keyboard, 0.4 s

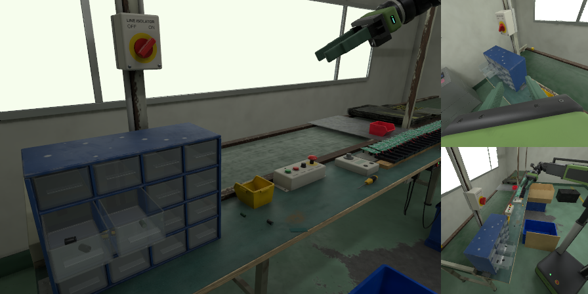R 247 8 683, -84 54 2, 2 0 100, 57. Camera 493, 0 33 94, 100 0 0

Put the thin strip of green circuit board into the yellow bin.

> a1 f43 l1
